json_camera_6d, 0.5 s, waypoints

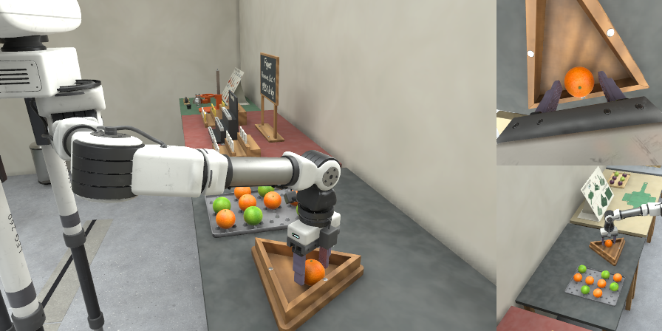R 133 217 730, 2 93 36, 75 -25 61, 69. Base. Camera 1325, -2 -93 -37
{"arm": {"position": [0.133, 0.217, 0.730], "rotation": [-0.663, -0.262, 0.702, 0.749, -0.251, 0.613], "gripper": 0.069}, "base": [0.000, 0.000, 0.000]}

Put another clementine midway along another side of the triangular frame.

{"arm": {"position": [0.129, 0.185, 0.721], "rotation": [-0.665, -0.261, 0.700, 0.747, -0.252, 0.615], "gripper": 0.069}, "base": [0.000, 0.000, 0.000]}
